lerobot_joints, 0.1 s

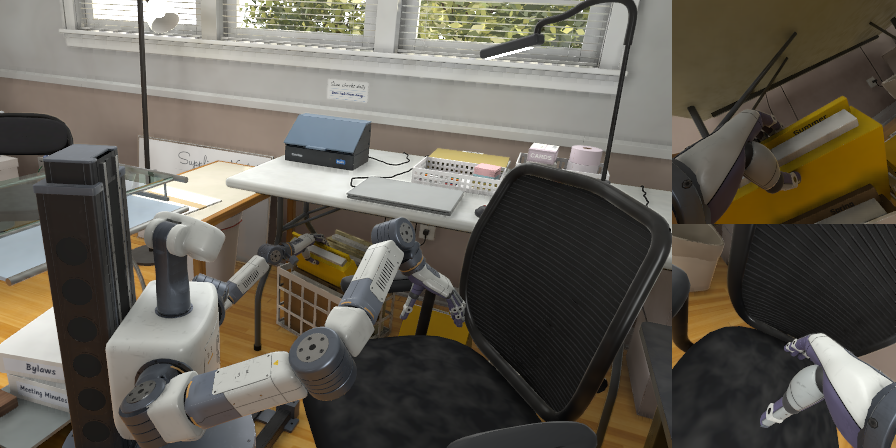R joints 114 8 -75 66 -107 96 -124, 621 13 624, 0 0 -100, 100 0 0, 96, tips 15 -12 123, 21 106 124, 4 106 125, -13 107 122, -28 104 102. L joints -20 44 65 95 53 -33 -4, 376 798 417, 65 43 -63, -45 -45 -77, 57, tips 14 -10 124, 21 -82 125, 4 -81 125, -13 -82 121, -27 -90 109. Torso joints 33. Base. Camera 357 -1010 1221, 4 94 -35, 100 -2 5
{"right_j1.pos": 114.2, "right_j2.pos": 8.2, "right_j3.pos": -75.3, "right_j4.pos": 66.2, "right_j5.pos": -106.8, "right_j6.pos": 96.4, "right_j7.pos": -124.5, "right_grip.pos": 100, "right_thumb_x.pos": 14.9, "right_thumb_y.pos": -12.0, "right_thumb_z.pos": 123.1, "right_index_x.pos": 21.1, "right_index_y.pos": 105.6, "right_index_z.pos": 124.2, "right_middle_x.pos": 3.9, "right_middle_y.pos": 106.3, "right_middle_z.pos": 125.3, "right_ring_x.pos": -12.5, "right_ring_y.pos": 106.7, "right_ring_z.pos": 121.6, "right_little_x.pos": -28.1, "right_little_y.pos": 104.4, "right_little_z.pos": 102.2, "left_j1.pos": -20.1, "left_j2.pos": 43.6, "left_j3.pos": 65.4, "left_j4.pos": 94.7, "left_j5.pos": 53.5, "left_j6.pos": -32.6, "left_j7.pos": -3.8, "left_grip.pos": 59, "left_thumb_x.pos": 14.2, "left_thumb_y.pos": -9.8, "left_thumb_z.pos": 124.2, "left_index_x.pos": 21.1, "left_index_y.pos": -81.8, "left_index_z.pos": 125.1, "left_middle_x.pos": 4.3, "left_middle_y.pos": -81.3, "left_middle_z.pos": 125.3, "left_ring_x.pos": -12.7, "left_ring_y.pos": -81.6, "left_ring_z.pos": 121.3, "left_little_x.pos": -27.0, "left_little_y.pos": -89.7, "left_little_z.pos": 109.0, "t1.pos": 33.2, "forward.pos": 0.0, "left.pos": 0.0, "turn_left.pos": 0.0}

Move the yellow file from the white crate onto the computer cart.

{"right_j1.pos": 114.2, "right_j2.pos": 8.3, "right_j3.pos": -75.3, "right_j4.pos": 66.4, "right_j5.pos": -106.8, "right_j6.pos": 96.4, "right_j7.pos": -124.4, "right_grip.pos": 100, "right_thumb_x.pos": 14.9, "right_thumb_y.pos": -12.0, "right_thumb_z.pos": 123.1, "right_index_x.pos": 21.1, "right_index_y.pos": 105.6, "right_index_z.pos": 124.3, "right_middle_x.pos": 3.9, "right_middle_y.pos": 106.3, "right_middle_z.pos": 125.3, "right_ring_x.pos": -12.6, "right_ring_y.pos": 106.7, "right_ring_z.pos": 121.6, "right_little_x.pos": -28.1, "right_little_y.pos": 104.3, "right_little_z.pos": 102.2, "left_j1.pos": -20.3, "left_j2.pos": 42.8, "left_j3.pos": 65.6, "left_j4.pos": 95.4, "left_j5.pos": 53.9, "left_j6.pos": -31.5, "left_j7.pos": -4.4, "left_grip.pos": 43, "left_thumb_x.pos": 15.2, "left_thumb_y.pos": -34.0, "left_thumb_z.pos": 120.5, "left_index_x.pos": 21.0, "left_index_y.pos": -73.1, "left_index_z.pos": 125.0, "left_middle_x.pos": 4.6, "left_middle_y.pos": -76.4, "left_middle_z.pos": 124.3, "left_ring_x.pos": -12.6, "left_ring_y.pos": -78.7, "left_ring_z.pos": 120.9, "left_little_x.pos": -27.8, "left_little_y.pos": -89.5, "left_little_z.pos": 109.1, "t1.pos": 33.2, "forward.pos": 0.1, "left.pos": -0.1, "turn_left.pos": 0.0}
